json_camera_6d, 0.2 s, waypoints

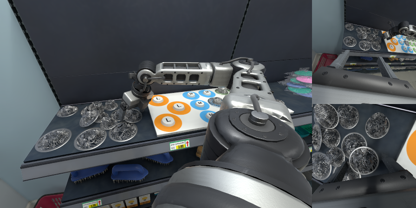R -101 39 550, -35 67 66, 69 -30 66, 100. L -280 55 146, 7 3 100, 99 -10 -7, 83. Base. Head -58 33. Camera 1373, 0 -84 -54
{"right": {"position": [-0.101, 0.039, 0.550], "rotation": [-0.640, -0.683, 0.352, 0.686, -0.302, 0.662], "gripper": 0.100}, "left": {"position": [-0.280, 0.055, 0.146], "rotation": [-0.098, -0.995, 0.037, 0.993, -0.100, -0.066], "gripper": 0.083}, "base": [0.000, 0.000, 0.000], "head": [-1.011, 0.576]}

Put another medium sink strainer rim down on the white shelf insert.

{"right": {"position": [-0.102, 0.041, 0.552], "rotation": [-0.636, -0.684, 0.357, 0.690, -0.298, 0.659], "gripper": 0.079}, "left": {"position": [-0.281, 0.056, 0.146], "rotation": [-0.103, -0.994, 0.042, 0.992, -0.106, -0.064], "gripper": 0.083}, "base": [0.000, 0.000, 0.001], "head": [-1.011, 0.576]}
